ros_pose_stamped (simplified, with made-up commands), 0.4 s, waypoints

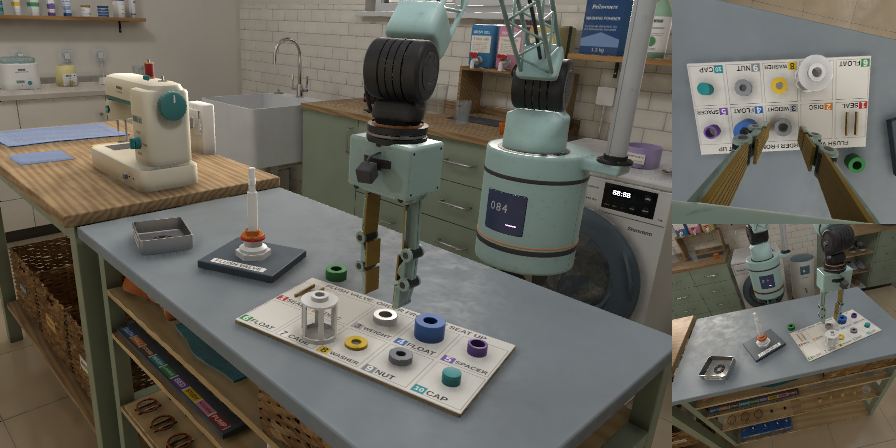R 899 265 75, 0 -2 -100, 5 -100 2, 56. Camera 1529 843 477, -63 -70 -33, -75 66 3
pose: {position: {x: 0.8990, y: 0.2648, z: 0.0750}, orientation: {x: 1.000, y: 0.024, z: -0.002, w: 0.008}}
gripper: {position: 0.0565}

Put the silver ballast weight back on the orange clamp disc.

pose: {position: {x: 0.8971, y: 0.2657, z: 0.0351}, orientation: {x: 1.000, y: 0.024, z: 0.001, w: 0.001}}
